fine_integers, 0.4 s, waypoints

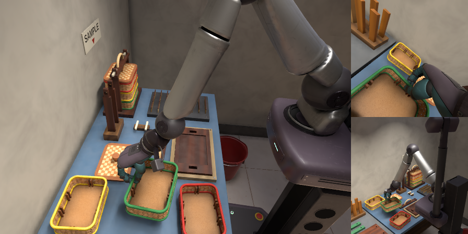R 538 140 118, -7 0 -100, 99 13 -7, 0, tips 18 42 124, 20 55 123, 7 53 121, -10 40 66, -21 39 60. Base. Camera 398 548 717, 6 -77 -63, -99 -13 6
53751,13959,11800,-20385,-23138,708,0,1751,4192,12361,2013,5498,12279,698,5290,12134,-957,4041,6640,-2084,3943,5979,0,0,0

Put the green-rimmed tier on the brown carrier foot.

46868,-1335,14057,-19240,-23654,705,0,1805,6691,11110,1960,4405,11813,533,4269,11547,-965,4071,6645,-2063,3941,5985,-2,-2,1
